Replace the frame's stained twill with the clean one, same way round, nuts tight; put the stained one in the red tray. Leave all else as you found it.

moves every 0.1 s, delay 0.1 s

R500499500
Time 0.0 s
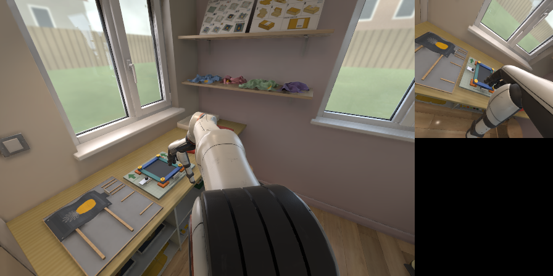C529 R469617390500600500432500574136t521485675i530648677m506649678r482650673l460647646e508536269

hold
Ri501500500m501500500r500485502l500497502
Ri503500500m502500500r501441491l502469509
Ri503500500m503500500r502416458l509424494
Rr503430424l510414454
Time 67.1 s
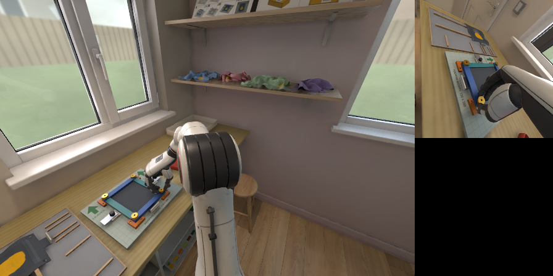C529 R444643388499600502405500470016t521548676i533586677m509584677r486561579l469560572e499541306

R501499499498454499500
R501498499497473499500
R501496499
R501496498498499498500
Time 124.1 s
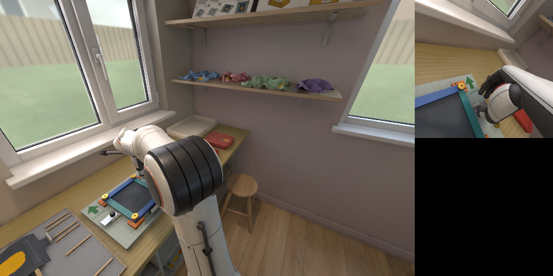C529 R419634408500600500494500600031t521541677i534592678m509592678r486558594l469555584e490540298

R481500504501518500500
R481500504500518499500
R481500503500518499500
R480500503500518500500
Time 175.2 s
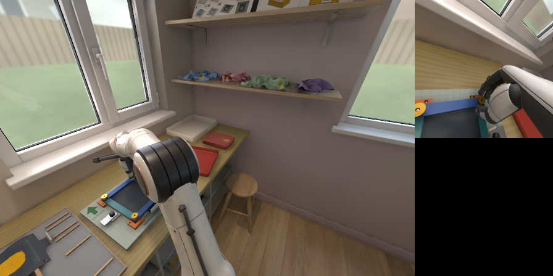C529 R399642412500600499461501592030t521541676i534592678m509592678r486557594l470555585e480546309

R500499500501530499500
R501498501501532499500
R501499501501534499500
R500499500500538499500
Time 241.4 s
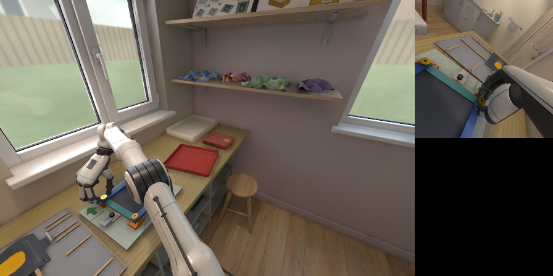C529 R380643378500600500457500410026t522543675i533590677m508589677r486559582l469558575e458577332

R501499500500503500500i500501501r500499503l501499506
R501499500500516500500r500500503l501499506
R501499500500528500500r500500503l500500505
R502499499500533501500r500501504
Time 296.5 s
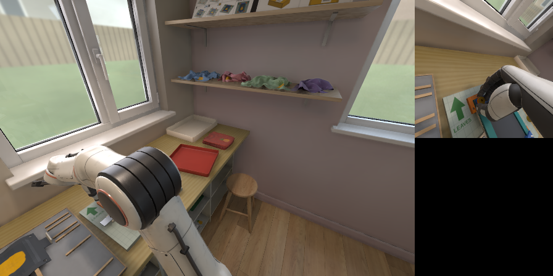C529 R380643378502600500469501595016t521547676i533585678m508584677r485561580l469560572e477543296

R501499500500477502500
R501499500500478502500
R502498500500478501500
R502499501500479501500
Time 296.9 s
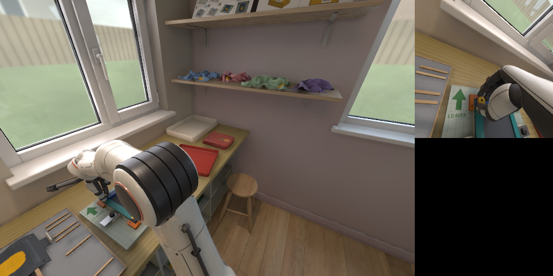C529 R380643378501600500440500580016t521547676i533585678m508584677r485561580l469560572e481542296

R502499501499480501500
R501499501499481501500
R501499500500480501500
R501499500500480501500
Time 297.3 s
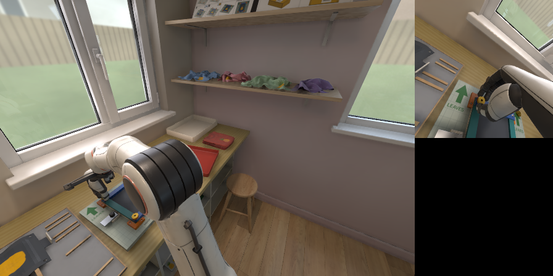C529 R381643378501600500417501555016t521547676i533585678m508584677r485561580l469560572e482542299

R501499500499478501500
R501499500499476501500
R501499500499476501500
R501499500499475501500
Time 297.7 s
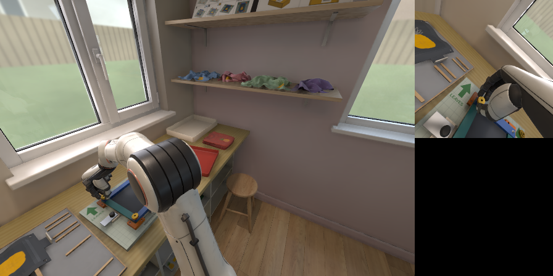C529 R381643378500600501403500524016t521547676i533585678m508584677r485561580l469560572e481545305

R501499500499470500500
R501499500499465500500
R501499500498461500500
R501500500498459500500
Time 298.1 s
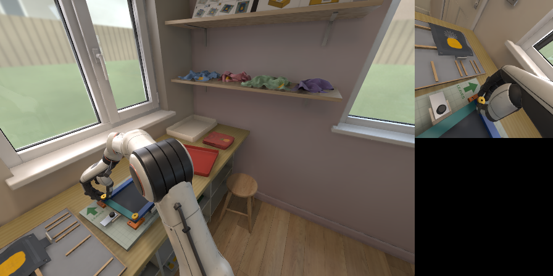C529 R381643378500600501403501477016t521547676i533585678m508584677r485561580l469560572e474552316

R501500500498459500500
R501500500499461500500
R501500500499463499500
R501500499498466499500
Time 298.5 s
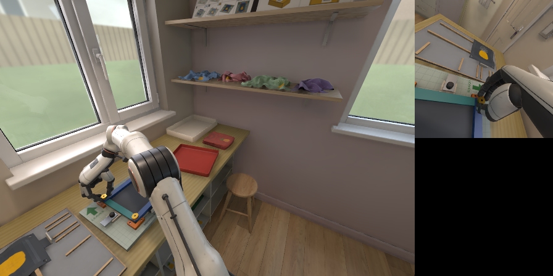C529 R381643378499600501428500430016t521547676i533585678m508584677r485561580l469560572e467563326

R501498499498477499500
R501496499499490499500t500515495
hold
Rt500514496
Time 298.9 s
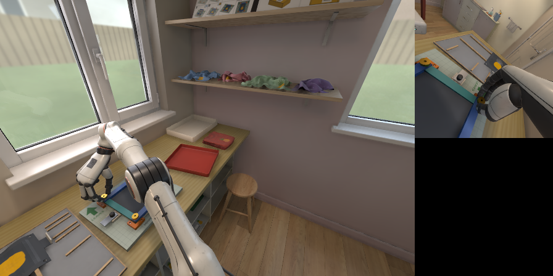C529 R381642378499600500456500410016t521547676i533585678m508584677r485561580l469560572e459576332

R501497499t500515495
hold
R501498499
Rt500514496i499492498
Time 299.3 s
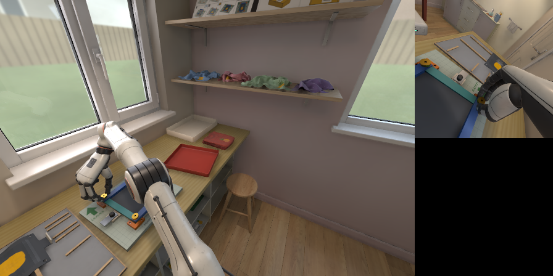C529 R381642378499600500456500410016t520547676i533584678m508584677r485561580l469560572e459576332

R501500499t500506499i500497499m500497499
R501501499t500499500i500501500m500501500
R501501500
Rt500499500i500502500m500502500
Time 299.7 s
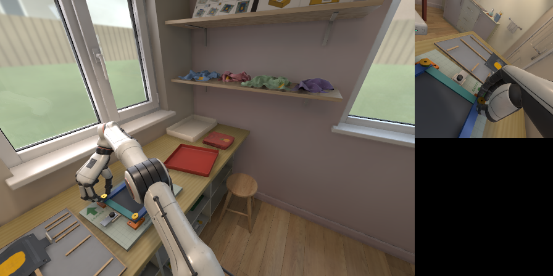C529 R381642378500600500456500410019t520545676i534585678m508585677r485561580l469560572e459577332

R501500500500510500500t500498500i500502500m500502500
R501499499500524500500t500496500i500504500m500504500
R502498499500532500500i499504500
R502498499501536501500i500503500m500503500r500499502l500499502
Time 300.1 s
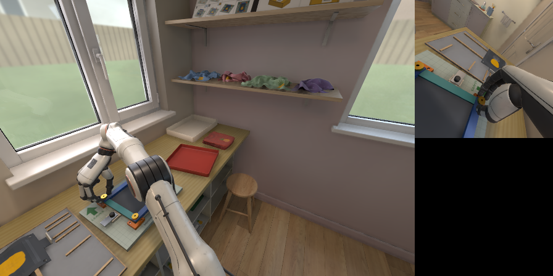C529 R381643377501600499437500422025t520542676i533589678m508588677r485561580l469560572e465566328

R501498500501538501500t501499500i500502500m500502500r501496505l500498505
R501497500501540501500m500502500r501497509l501496506
R501498500501541501500r501500506l501498507
R502498499502540501500r500500504l500500505
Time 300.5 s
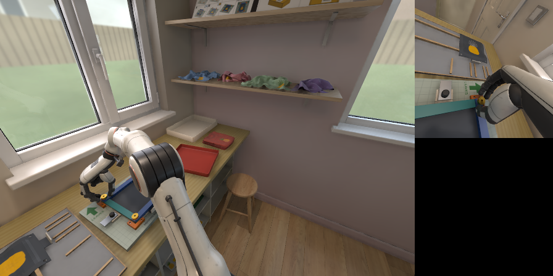C529 R380643378501600499405501470029t521541676i533591678m508591677r486557587l469556578e475552315

R502498499502536501500r499500503l500501504
R501497499502530502500m501500500l501500502
R501498499502526501500r500500503l501500502
R501499499502525500500r500500503l501499501
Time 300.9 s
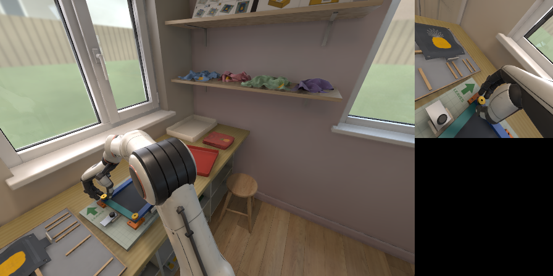C529 R381643378500600499401500516029t521541676i533592678m509592677r486558590l469557582e480546307

R500499499502523500500l500499501
R500498499501521500500r500499502l500499501
R501498499501520500500
R501498499501520500500l501500501
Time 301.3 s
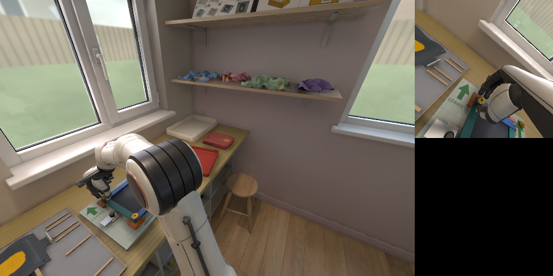C529 R381643378500600499413500549029t521541676i533592678m509592677r486557593l469556584e482543300

R500498499501520500500
R500498499501520500500
R500499499501520499500
R500499499501521499500
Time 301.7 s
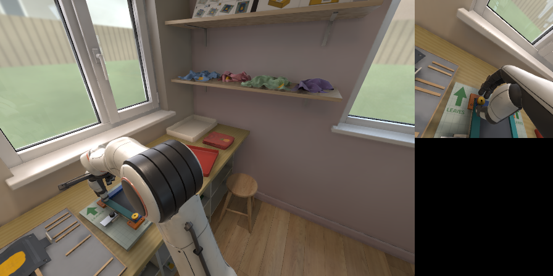C529 R381643378499600499435500576029t521541676i533592678m509592677r486557594l470555585e481542296

R500499499501522499500
R501499500501523499500
R501499500501527499500
R501499500501535499500
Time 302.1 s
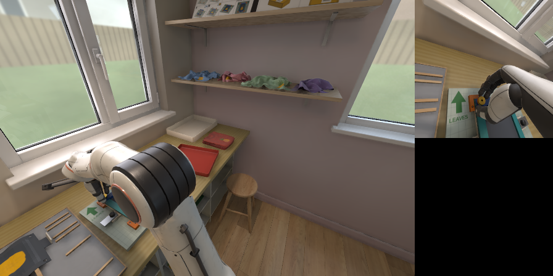C529 R381643378500600499464500593029t521541676i533592678m509592677r486557594l470555585e477543296

R500499500501541499500
R500499500501544499500
R500499500500544499500
R501500500500543499500
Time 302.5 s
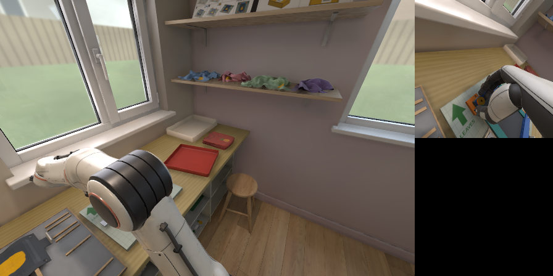C529 R381642378499600500518500598029t521541676i533592678m509592677r486557594l470555585e467548298

R501500500500542498500
R501500500500540498500
R501500500499535499500
R502501500499531499500
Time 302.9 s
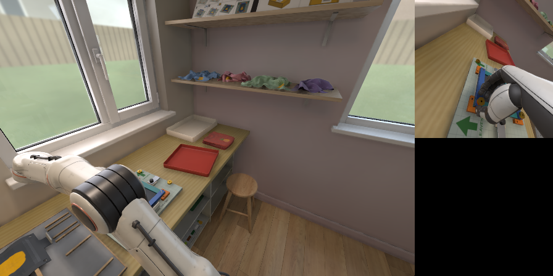C529 R381642378500600501577500564030t521541676i533592678m509592677r486557594l470555585e449565307

R502500500499529499500
R501501499499519499500
hold
R502500500500501500500
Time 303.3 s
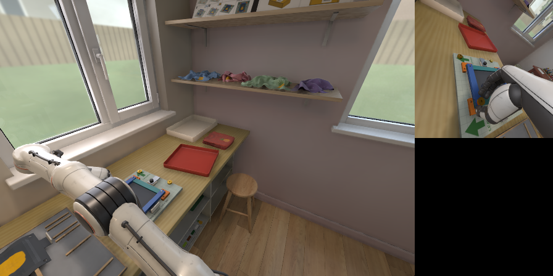C529 R381642378500600500594500535030t521541676i533592678m509592677r486557594l470555585e442576312

hold
R501499500
hold
Rt501502500i500498500m500499500
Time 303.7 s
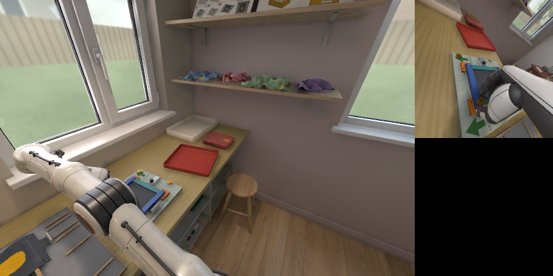C529 R381643378500600500594500534030t521541676i533592678m509592677r486557594l470555585e442577312

Rt501504500i500496500m500496500
Ri500496500
Rt500504500i500495500m500496500
Rt500499500i500495500m500496500
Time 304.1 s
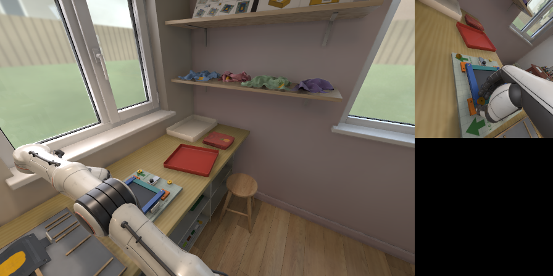C529 R381643378500600500594500534023t521544676i533588678m509588677r486557594l470555585e442577312

Rm500496500
Rt500502500i500499500m500501500
Rt500507499i500498499m500499499r500501498l500500498
Rt501509498i500497499r500500496l501500496
Rr500500496
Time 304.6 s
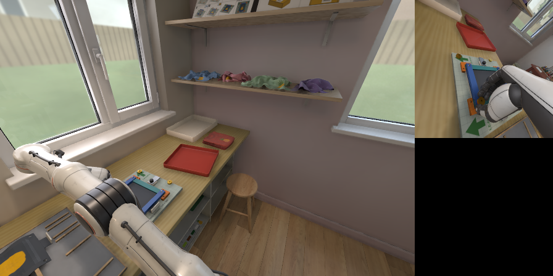C529 R380643378500600500594500534019t522545677i534585678m509585677r486557592l470556583e442577312

R502499500500499500500t500509498i499495499m499497499r500500496l501501496
R502498500500488500500t500510498i499494498m499496499r500500496l501501496
R502498500500476500500t500512497i499493498m499495499r500500496
R501498499500471501500t501514496m500495498r500501496l500501497
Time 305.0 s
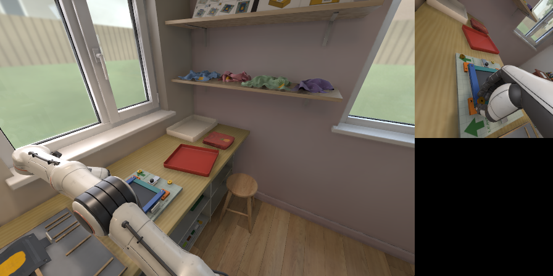C529 R381643378501600500586499551017t522546677i534584678m508584677r486557587l470557578e445570309

R501499498500467501500t501516495i498493497r500501496l500501497
R501498498500463501500t501517495i498492497m500495498r499501496l500501497
R501498499500460501500i498491497r499501496l500501497
R501498499500457501500t500515495
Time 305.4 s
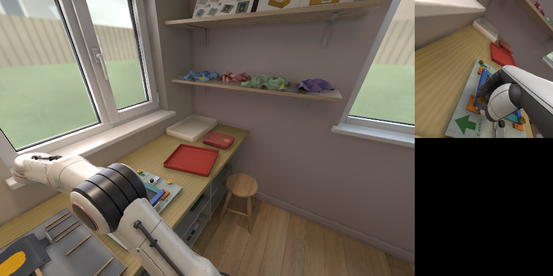C529 R381643378501600499554500584016t522547676i534584678m509584677r486558583l470558575e454558303

R501498499500456501500m500494497r500502498l500501498
R502498499500455502500
R502498499500454502500
R502498499500459502500m500494498r499502499
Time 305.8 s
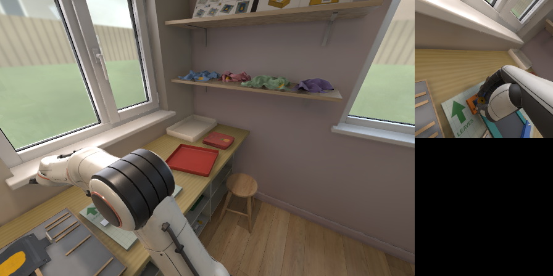C529 R380643378502600499489501599016t521547676i534584678m509584677r486559580l469559573e470546297

R502498499500469502500
R502498500500475502500
R501498500500478502500
R501498500500478502500
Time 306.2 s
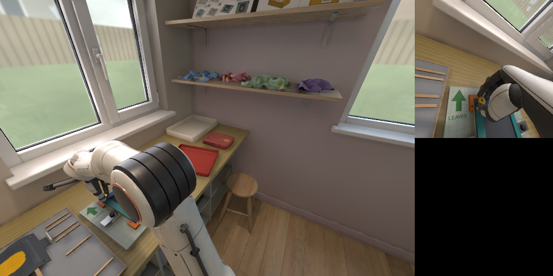C529 R380643378501600500446501584016t520547676i534584678m509585677r485561580l469559572e480542296

R502498500500479502500
R502498501500480501500
R501499501500481501500
R501499501499481501500t503515496
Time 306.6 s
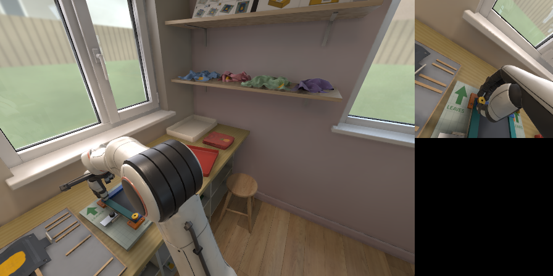C529 R380643378501600501422500563016t520547676i534584678m509585677r485561580l469559572e482542297

R502498500499480501500
R501499500499479501500
R501499500499477501500
R501498500500476501500
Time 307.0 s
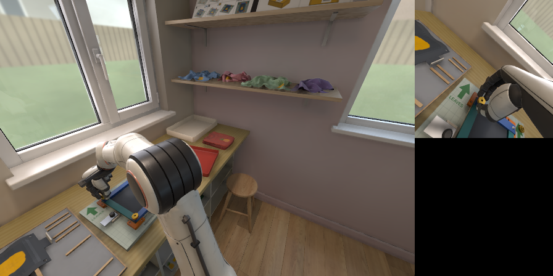C529 R380643378501600500407501536016t521547676i534584678m509585677r485561580l469559572e482543301

R501499500499476501500
R501499500499472501500
R501499500499466500500
R501499500499461500500
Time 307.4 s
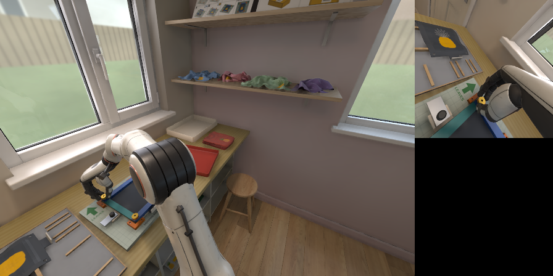C529 R380643378500600501400500495016t521547676i534584678m509585677r485561580l469559572e479547308

R500499500498460500500
R501499500498459500500
R501499500498461500500
R501500500499463500500
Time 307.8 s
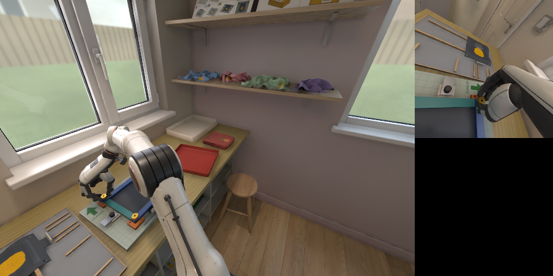C529 R381642378499600501425500433016t521547676i534584678m509585677r485561580l469559572e467562325

R500500499499465499500
R500499499499473499500
R500497499498487499500
R501495499499496498500
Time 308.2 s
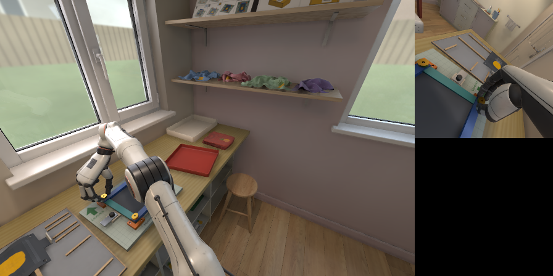C529 R380642378499600500456500410016t521547676i534584678m509584677r485561580l469559572e459575332

hold
Rt502510498i498493498m500495498
Ri498494498
hold
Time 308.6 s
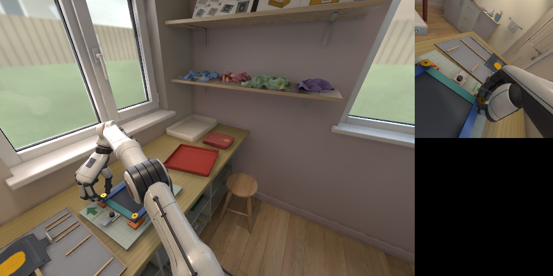C529 R381641378500600500457500410017t521546676i534584678m509584677r485561580l469559572e458577332

hold
hold
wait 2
R500493498500506501500
R499488497500511501500
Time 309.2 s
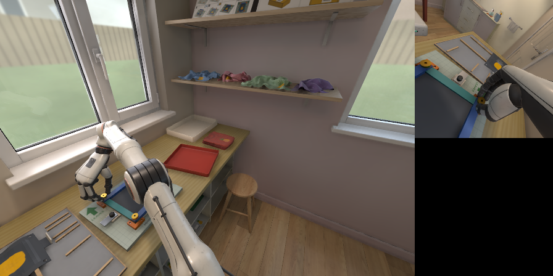C529 R380641377500600500453500412017t521546677i533584678m509584677r485561580l469559572e459575332

R499490495500515500500t501512497
R497497493500518500500t501514496i499493498m500495498
R497499492500519501500t502516495i499492497m500494497
R497498492501519501500i499491497m500493497
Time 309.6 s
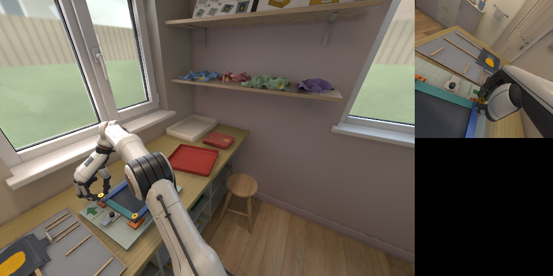C529 R379639375501600499433500426016t521547676i534584678m509584677r485561580l469559572e464565326

R497499492501519501500
R497499491501519501500
R497499492501519501500
R497499492500519501500
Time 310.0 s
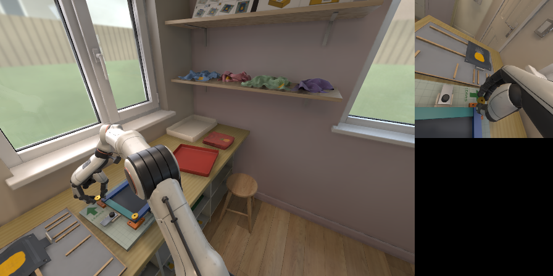C529 R377639372501600500414501448016t521547676i534584678m509584677r485561580l469559572e470556318

R497499492500519501500
R497499492501519501500
R497499492501519501500
R497499492501519501500
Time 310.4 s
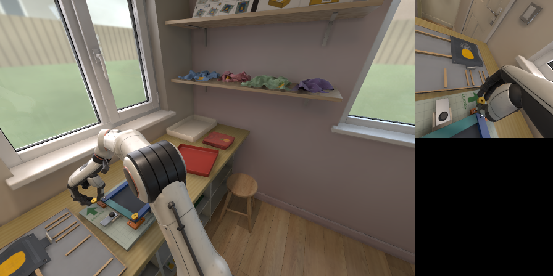C529 R375639368500600499403500475016t521547676i534584678m509584677r485561580l469559572e475549310

R497499492501519501500
R496499491501519500500
R497499491501519500500
R497501492501518501500
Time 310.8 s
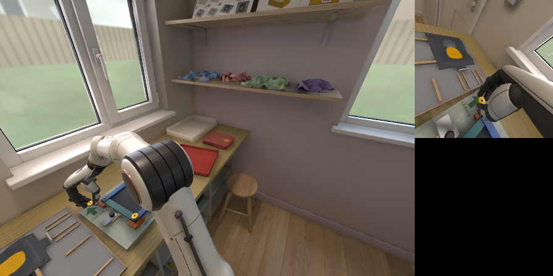C529 R374640365500600499400500501016t521547676i534584678m509584677r485561580l469559572e478545305

R498510494501517501500
R499520496501515500500
R501522498501510500500
R501518499501505500500
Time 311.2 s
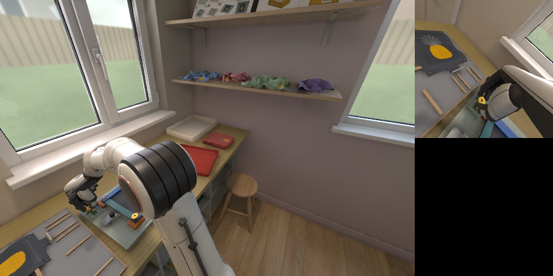C529 R372646364500600499403500525016t521547676i534584678m509584677r485561580l469559572e480543300

R501510500501502500500
Rt501510497i498494498m499495498
hold
hold
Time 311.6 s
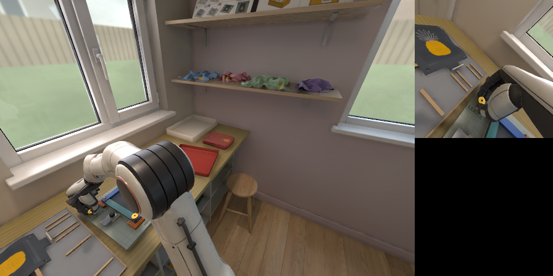C529 R372650364500600500404500528017t521546676i533584678m509584677r485561580l469559572e479544300

Rt501508498i499495499m500497499
Rt500503500i500498500m500499500
Rt500499500i500501500m500501500
Rt500499500m500501500
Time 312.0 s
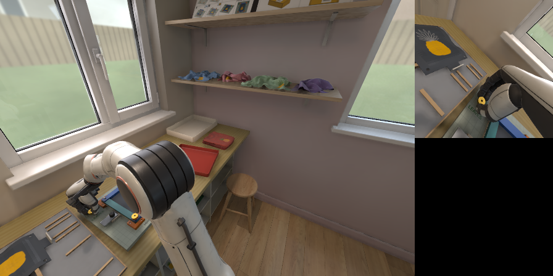C529 R372650364500600500404500528018t521545677i534584678m509585677r485561580l469559572e479544300

Rt500499500i500502500m500502500
Rt500498500i500502500m500503500
Rt500496500i500506500m500505500r500499502l500499502
Rr501496505
